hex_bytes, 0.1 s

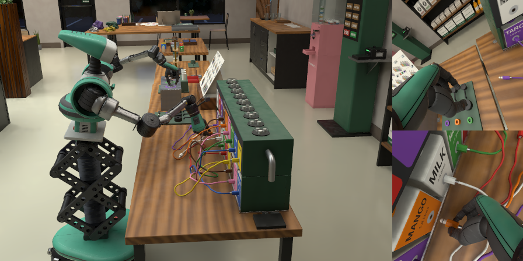R 57 825 2113, 46 74 49, 5 52 -85, 4, tips 20 32 124, 16 58 126, 6 45 62, -10 43 55, -22 42 51. L -152 611 2424, 0 100 1, -95 0 -31, 13, tips 15 -27 124, 15 -67 126, 7 -44 74, -10 -40 66, -21 -39 59. Base. Camera 875, -1 36 93, 100 2 0

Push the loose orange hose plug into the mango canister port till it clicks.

83C7F07FD800800800FFF800800800800800800800800800800800800800800800800800800800800800DD0800800800800800800800800800800800800800800800800800800
